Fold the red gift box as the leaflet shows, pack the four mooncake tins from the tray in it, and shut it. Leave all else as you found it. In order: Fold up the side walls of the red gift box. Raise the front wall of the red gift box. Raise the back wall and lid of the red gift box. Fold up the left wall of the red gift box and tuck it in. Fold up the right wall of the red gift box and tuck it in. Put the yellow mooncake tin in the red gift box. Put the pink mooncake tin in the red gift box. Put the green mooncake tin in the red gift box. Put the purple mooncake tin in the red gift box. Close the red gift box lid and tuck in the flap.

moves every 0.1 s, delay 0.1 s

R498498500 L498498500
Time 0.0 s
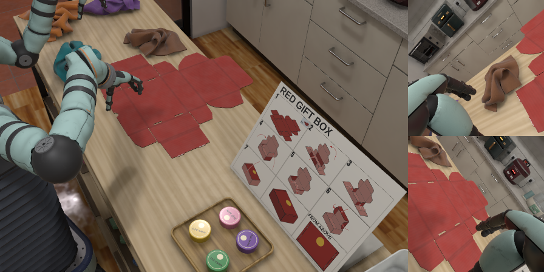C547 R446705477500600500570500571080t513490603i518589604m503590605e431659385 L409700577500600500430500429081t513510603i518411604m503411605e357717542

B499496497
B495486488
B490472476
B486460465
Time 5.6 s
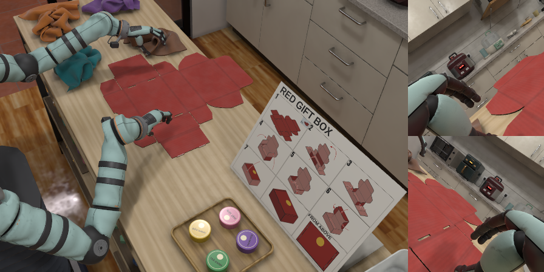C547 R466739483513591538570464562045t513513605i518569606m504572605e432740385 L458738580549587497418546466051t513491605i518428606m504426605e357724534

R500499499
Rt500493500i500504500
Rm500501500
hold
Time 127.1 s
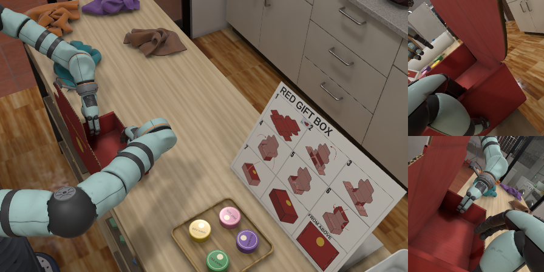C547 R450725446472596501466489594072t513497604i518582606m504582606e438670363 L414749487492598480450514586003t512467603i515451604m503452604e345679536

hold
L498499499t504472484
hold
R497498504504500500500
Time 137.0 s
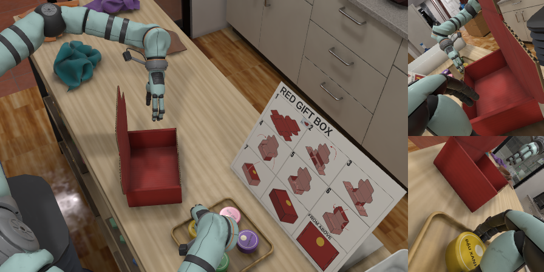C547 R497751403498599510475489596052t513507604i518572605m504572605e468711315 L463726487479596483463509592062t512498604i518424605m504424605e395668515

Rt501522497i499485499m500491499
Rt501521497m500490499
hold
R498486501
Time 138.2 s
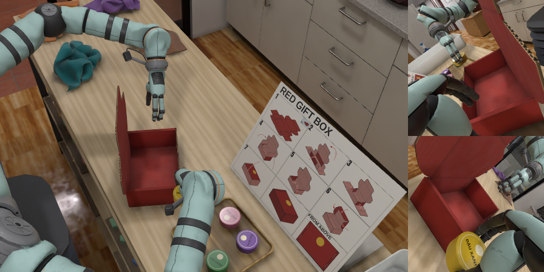C547 R486731419497599509467490594050t513508605i517571605m503571605e477703326 L463726487479596483463509592062t512498604i518424605m504424605e395668515

R468493542501493500500e507508544
R468496542501493500500
R468498542501495500500
R468500542501496500500
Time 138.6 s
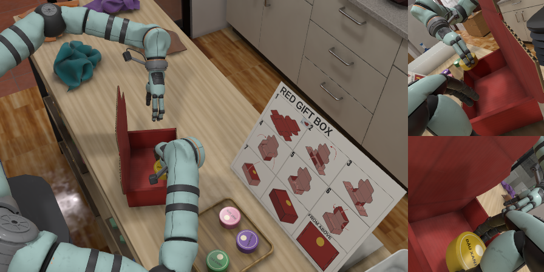C547 R473729438496600509456490589050t513508605i517571605m503571605e480705345 L463726487479596483463509592062t512498604i518424605m504424605e395668515

R468502542501496500500
R474504535501497500500
R482507522
R490518511
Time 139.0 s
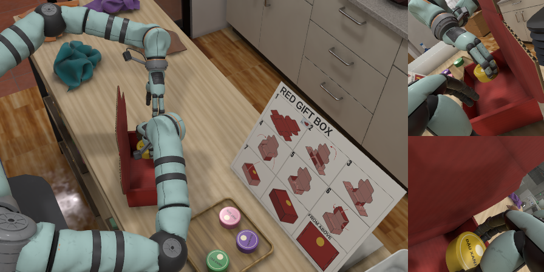C547 R460730456495600509451490587050t513508605i517571605m503571605e479706363 L463726487479596482463509592062t512498604i518424605m504424605e395668515

R495536506
R497542503
R498536500
R499523499t500511499i500493500m500496499
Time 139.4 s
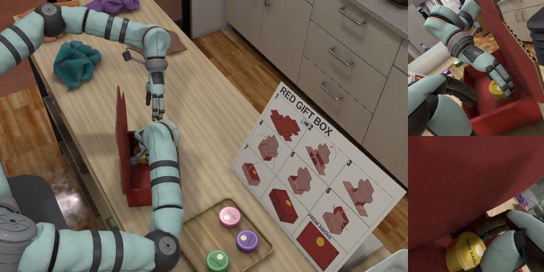C547 R457744461495599509451490587050t513508605i517571605m503571605e475714366 L463726487479596483463509592062t512498604i518424605m504424605e395668515

R500510499t499500500i500499500m500499500
Rt500499500i500501500m500501500
Rt500499500i500502500m500502500
Rt500499500i500503500m500503500
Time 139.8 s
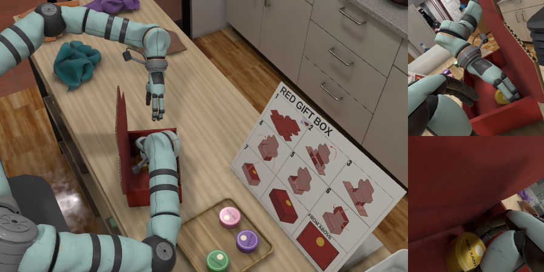C547 R457751461495599509451489587053t513506605i518572605m503572606e473718365 L463726487480596482463509592062t512498604i518424605m504424605e395668515

Rt500498500i500503500m500503500
Rt500492500i500507500m500507500
Rt500493500i500505500
Rt500495500
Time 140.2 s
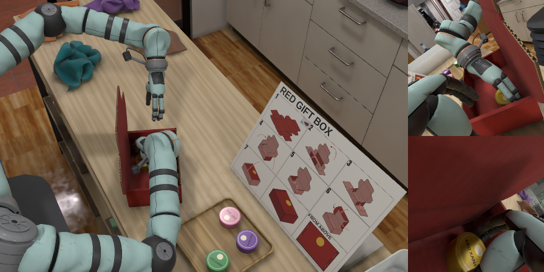C547 R457751461495599509451489587059t513503605i518576606m503576606e473718365 L463726487480596482463509592062t512498604i518424605m504424605e395668515

R499498498
hold
hold
hold
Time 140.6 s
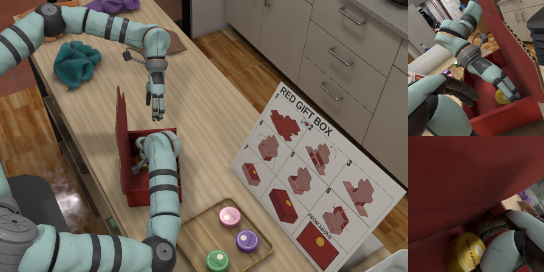C547 R457751460495599509451489587068t513498605i518579606m503580605e473718365 L463726487479596482463509592062t512498604i518424605m504424605e395668515

R500477499t500499500i500502500m500501500
R501456499e509478506
R502457499
R505468497m500501500
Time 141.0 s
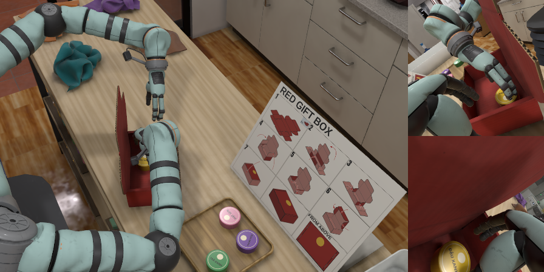C547 R458739460495599509451489587071t513497605i518581606m503581606e476713366 L463726487480596482463509592062t512498604i518424605m504424605e395668515

R515479489500501500500
R526486480500503500500
R534491472500504500500
R538493467500505500500
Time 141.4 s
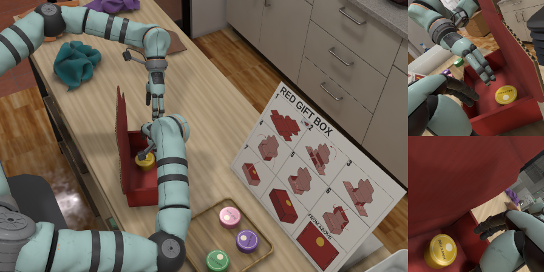C547 R466731454496599510454489588071t512497605i518581606m503581606e479707362 L463726487480596482463509592062t512498604i518424605m504424605e395668515

R538495466500505500500
R538497467499505500500
R539498468499505500500
R539499468500505500500
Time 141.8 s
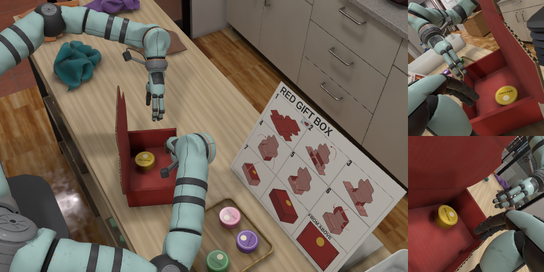C547 R483730440496599510461489591071t512497605i518581606m503582606e480704347 L463726487480596483463509592062t512498604i518424605m504424605e395668515

R539501468500506500500
R539503469499506500500
R539506469499505500500
R539508469500505499500
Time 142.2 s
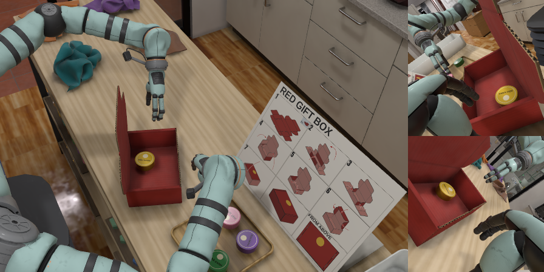C547 R501731425496599510468489594071t512497605i518581606m503582606e480703337 L463726487480596483463509592062t512498604i518424605m504424605e395668515

R538510470500505499500
R535510472499504499500
R521506483499503499500
hold
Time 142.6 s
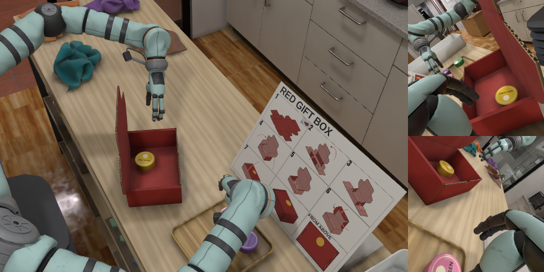C547 R517736413497599510475489596071t512497605i518581606m503582606e479703333 L463726487479596483463509592062t512498604i518424605m504424605e395668515

R499499500
R498498500500500500500
R498498500
hold
